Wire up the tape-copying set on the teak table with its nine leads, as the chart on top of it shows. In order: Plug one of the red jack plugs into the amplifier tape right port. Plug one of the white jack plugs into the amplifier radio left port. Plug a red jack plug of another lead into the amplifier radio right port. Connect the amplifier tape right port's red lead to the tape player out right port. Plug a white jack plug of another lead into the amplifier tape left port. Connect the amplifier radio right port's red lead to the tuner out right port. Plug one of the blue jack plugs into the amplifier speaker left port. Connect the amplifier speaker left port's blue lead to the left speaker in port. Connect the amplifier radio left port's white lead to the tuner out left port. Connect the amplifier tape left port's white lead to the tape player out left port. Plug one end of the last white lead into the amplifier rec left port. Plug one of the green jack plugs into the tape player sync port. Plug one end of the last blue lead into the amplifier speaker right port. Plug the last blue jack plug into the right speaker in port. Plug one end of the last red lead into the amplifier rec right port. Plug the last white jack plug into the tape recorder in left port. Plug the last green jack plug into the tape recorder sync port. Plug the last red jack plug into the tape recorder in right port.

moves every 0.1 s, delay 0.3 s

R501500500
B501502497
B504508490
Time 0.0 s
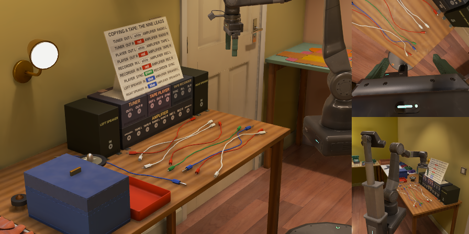C521 R554641820500600500487500599110e639560791

B509517481
R500499497 B514526471
B518534461
B521540452
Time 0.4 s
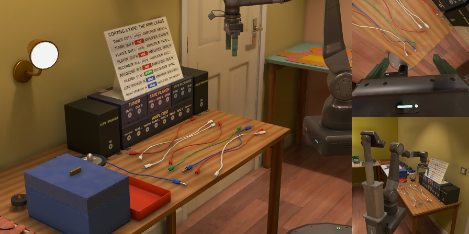C521 R554642820500600500488500599110e639560790

B525546445
B529551439
B532556434
B534559430
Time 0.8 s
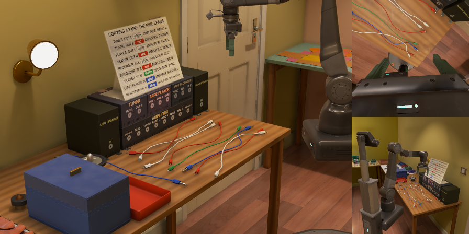C521 R552641819500600500501500600110e634560780

B535560427
B535561426
B535561427
B534559429
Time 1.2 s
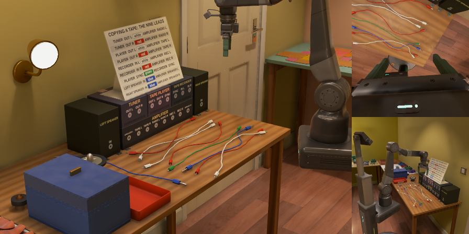C521 R549641819500600500521500598110e622560765

B533557432
B530553436
B527549441
B524543448
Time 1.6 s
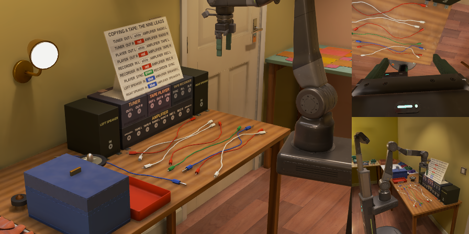C521 R546641819500600500542500591110e605560751

B520537456
B516529466
B511521475
B507513484
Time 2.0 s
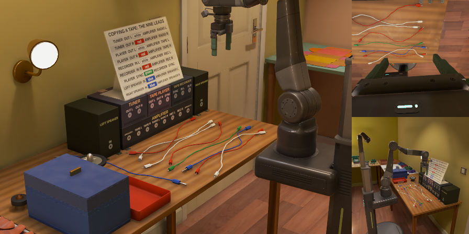C521 R543641820500600500556500583110e590560743

hold
hold
B500500500
R501501500
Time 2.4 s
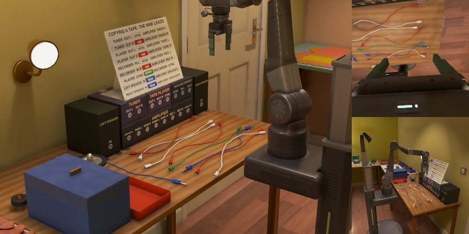C521 R543641821500600500562500579110e583560740

R500504499e500505500
R500509499e500510500
R500514499e500515500
R500518499e500518500
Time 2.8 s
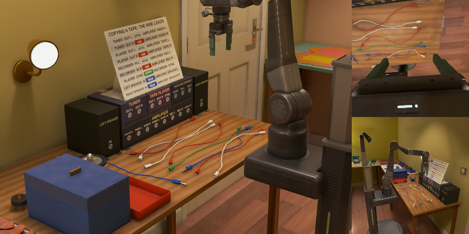C521 R543642821500600500562500579110e582560740

R500522499e500521500
R501526499e499522501
R501524499e500522500
R500522499e500522500
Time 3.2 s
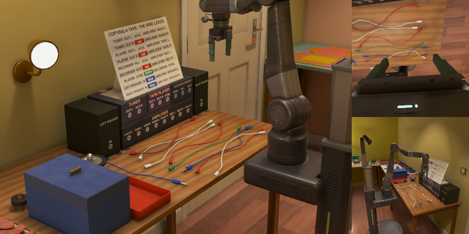C521 R543648821500600500562500579110e582566740

R500520499e500522500
R500521499e500521500
R501521499e500521500
R501520499e500521500
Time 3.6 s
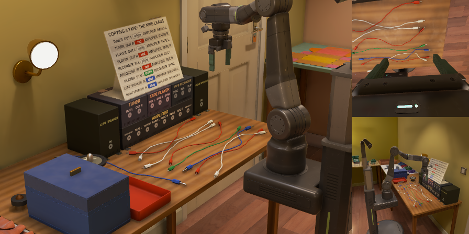C521 R543658821500600500562500579110e582576740

R500520499e500521500
R500519499e500521500
R500520499e500521500
R501520499e500521500
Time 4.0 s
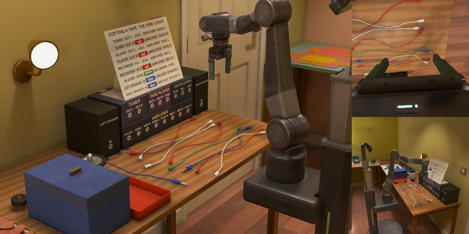C521 R543668821500600500562500579110e582585740

R501521499e500521500
R500521499e500521500
R500519500e500521500
R500519500e500521500
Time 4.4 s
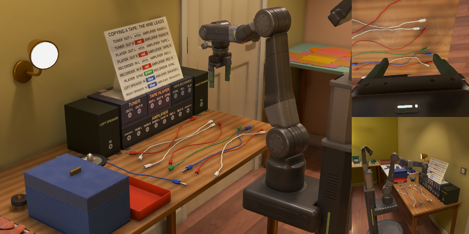C521 R543677821500600500562500579110e582594740

R501521499e500521500
R500521499e500521500
R500521499e500521500
R500519499e500521500
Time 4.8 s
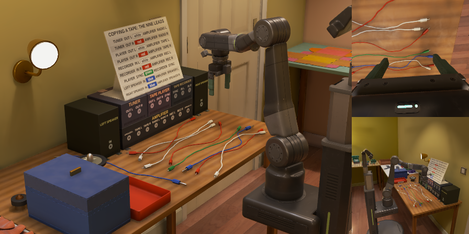C521 R543686821500600500562500579110e582603740

R501519499e500521500
R501519499e500521500
R500518499e500521499
R500513499e501519499
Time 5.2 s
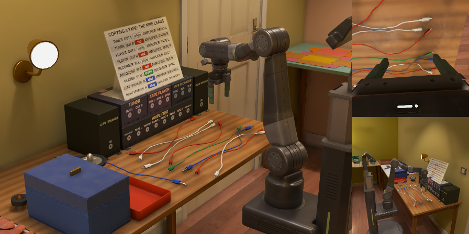C521 R543695821500600500562500579110e582612740

R500508500e501512499
hold
hold
hold
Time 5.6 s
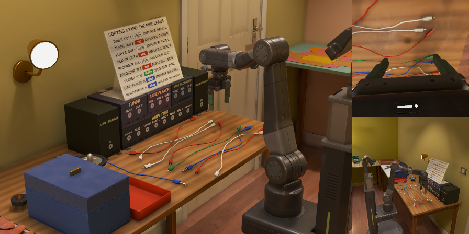C521 R543702821500600500562500579110e582620740

hold
R493499493502500502460
R485497485504500505460
R475494476506500508460
R468492471508500510500
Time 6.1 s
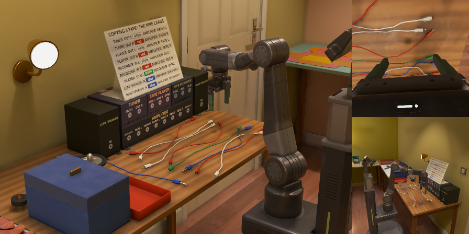C521 R543702821500600500562500579110e582621740

R463491467509500511460
R462491465509500512460
R462491465509499513468
R463491466509499513500
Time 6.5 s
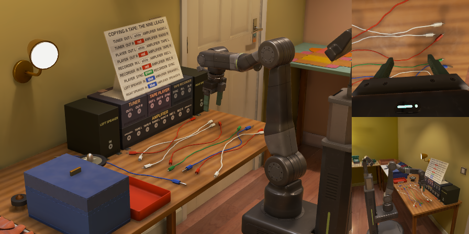C521 R533700812490599508562500579073e586619731

R463492467508500512500
R465492469508500511500
R473494476506500509500
R482496484504499506500
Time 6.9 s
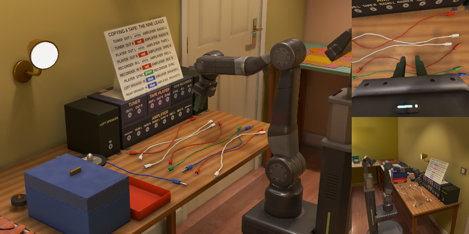C521 R517697798473594521561500579023e595618721

R491498492502499503500
hold
R501500500500500501500
hold
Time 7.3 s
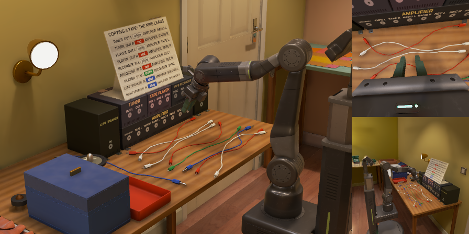C521 R505694787462587530561500579023e599618718

hold
R492504496500498500500
R482508491500495500500
R470514486500491500500
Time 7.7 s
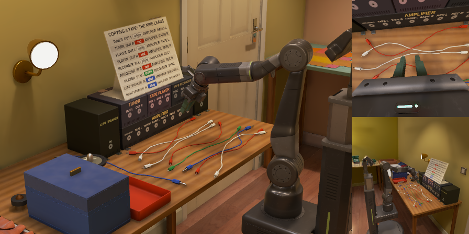C521 R504694787460587530561500579023e600618718

R463519482500488500500
R460523480500485500500
R460523480500484500500
R459523480500484500500
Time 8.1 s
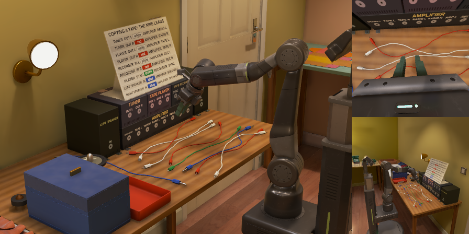C521 R497697783458587527555500583023e595618720

R459522480500484500500
R459521479500484501500
R459520479500484501500
R461520479499485500500
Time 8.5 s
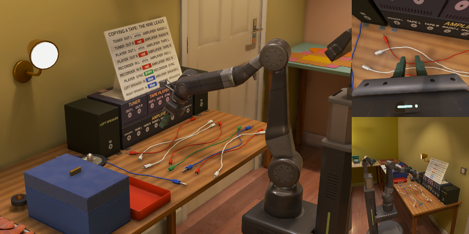C521 R480707775454587518535500594023e581619724

R464519481499487500500
R474517487500490501500
R484515493500493501500
R494508497
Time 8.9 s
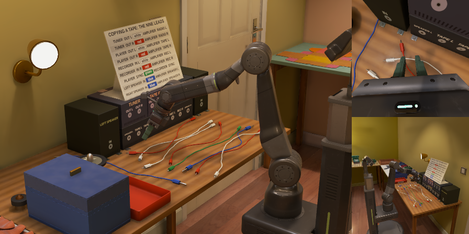C521 R462716766451587507513500599023e566623727

R499502499500499500500
hold
hold
hold
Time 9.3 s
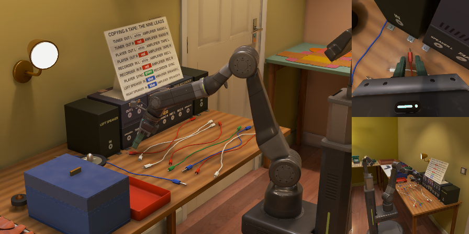C521 R453723762450587501502500600023e557627728

hold
hold
R502498500
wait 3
R499507500
R497514500
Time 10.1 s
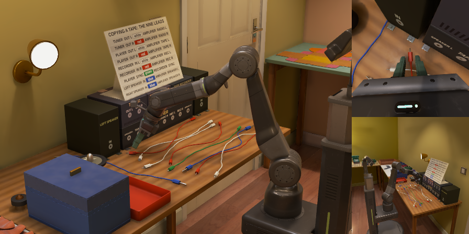C521 R454723762450587501502500600023e557626728

R496518500500501500500
R497515499
R498509499
hold
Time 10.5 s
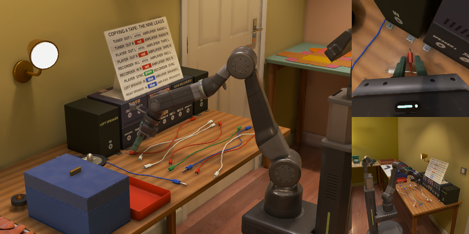C521 R453727762450587501502500600023e555627729

hold
R502498500500500501477
hold
R501499501
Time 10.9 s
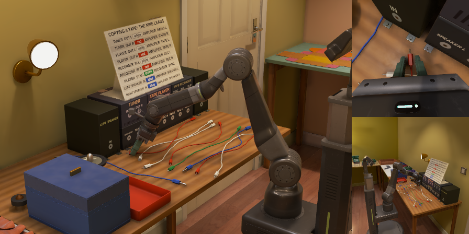C521 R452730762451587501503500600023e552629729

hold
hold
hold
R501498499
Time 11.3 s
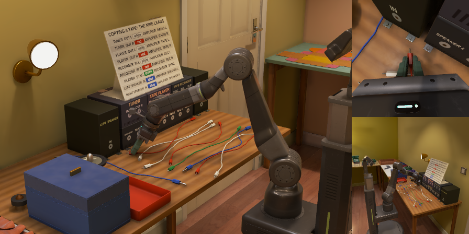C521 R452730762450587501503500600012e552629729

R504489498500501500500
R510480495
R524476487500502500500
R536478479500503500500
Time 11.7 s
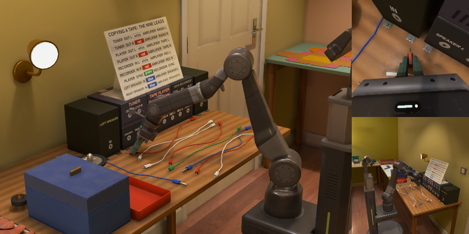C521 R452730762450587502503500600011e552629729

R544481474500503500500
R547485474500504500500
R549488475500504500500
R549488476500505500500
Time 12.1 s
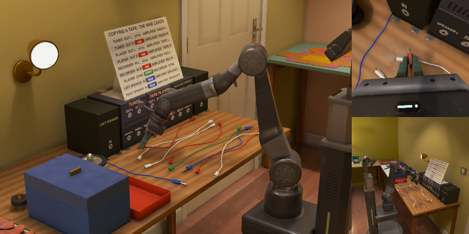C521 R463720756450586503507500600011e564623725

R548488476500506500500
R548489474500506500500
R547490473500507501500
R546491472499507501500
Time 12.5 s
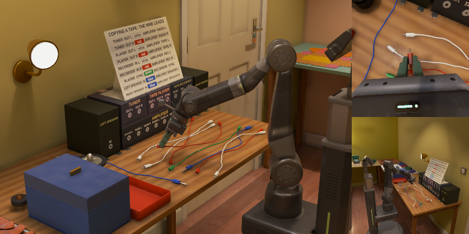C521 R483715745450586507514500599011e587619720

R546492471499508500500
R544494476500509500500
R531495499500509500500
R514496525500509500500
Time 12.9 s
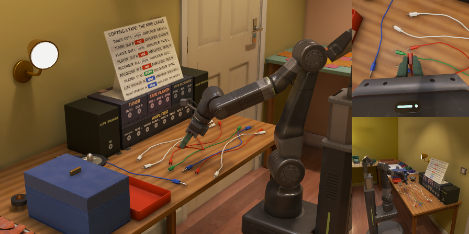C521 R503711733449585512524500597011e612619720

R492498540500508500500
R476500545500507500500
R467501546500506500500
R465501547501506501500
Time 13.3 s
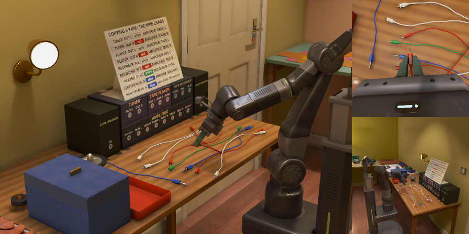C521 R514709736451585519536500593011e627622725

R466501548501506501500
R468501549501506501500
R470503549501507500500
R470505549501507500500
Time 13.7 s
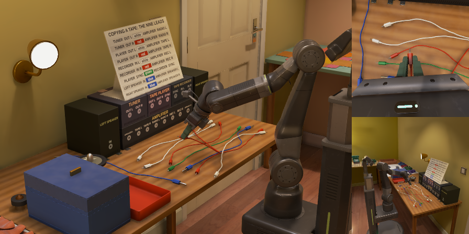C521 R501709755452585523544501590011e611619718

R470509549501506501500
R471512548501506501500
R471516546501506501500
R471519541501506501500
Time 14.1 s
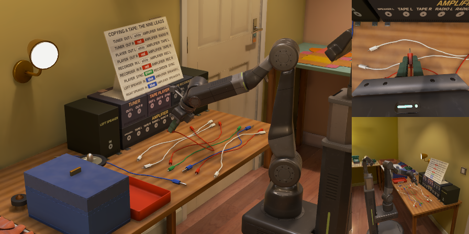C521 R489711775455585528552500585011e591618721

R476518531501504501500
R482514520501503500500
R490507510
hold
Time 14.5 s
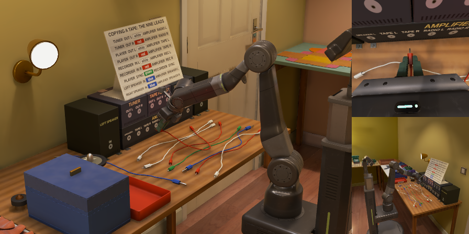C521 R477718793456584532559500580011e571622729

R501499500500500501500
hold
hold
R495500503
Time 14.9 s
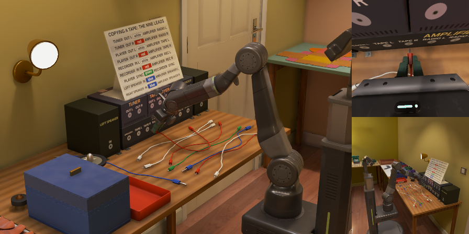C521 R473721797457584533561500579011e564624733

R491500506501500501500
R491500507
R493499505
R493499506501500501500
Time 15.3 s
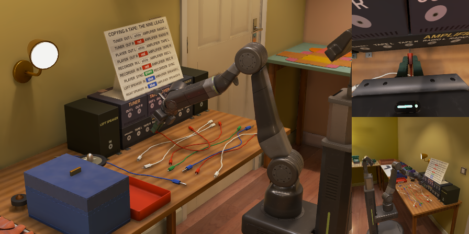C521 R472721798457584533561500579011e564625733

R491499508501500502500
R490499509502500503500
R488499509
R490499508502500503500
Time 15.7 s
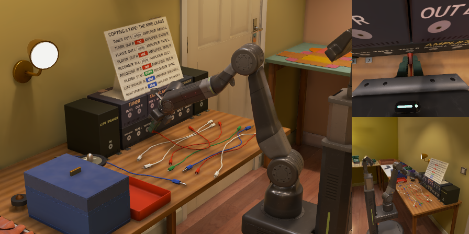C521 R469721800456583534561500579011e561626735

R491499507
hold
hold
R496499504501500502500
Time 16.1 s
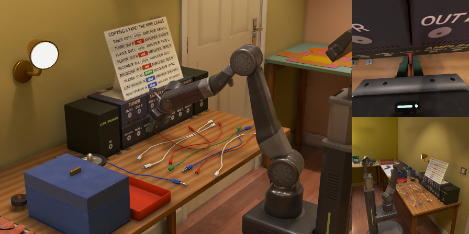C521 R468721801456583534561500579011e559627736

R499499501500500500513
R500499500
hold
hold
hold
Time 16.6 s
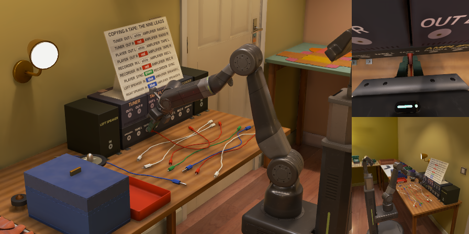C521 R468721801457584533561500579011e559626736

hold
R502498499
R504492498500499500500
R506486495500497500500
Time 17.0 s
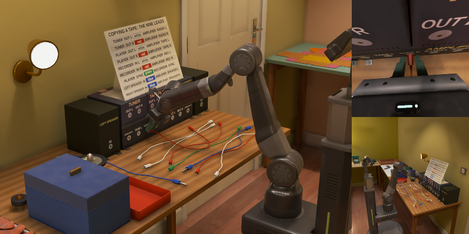C521 R468721801456583534561500579024e559626736

R506483491500491500500
R504486486499484500500
R501491483499481499500
R498495480500481499500
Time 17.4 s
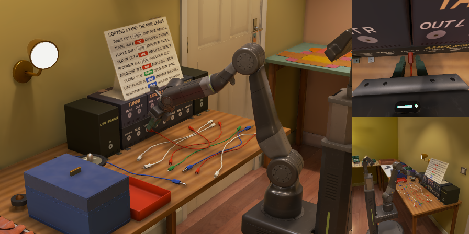C521 R469718800456583533559500581024e562625734

R496499478500481500500
R495501478500481500500
R495503478499481499500
R495504478499480499500
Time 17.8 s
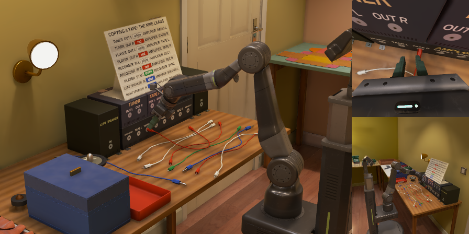C521 R469714792449584519534500594024e566624733

R495503479500480499500
R496503480500481500500
R497502481500481500500
R497502482500481499500
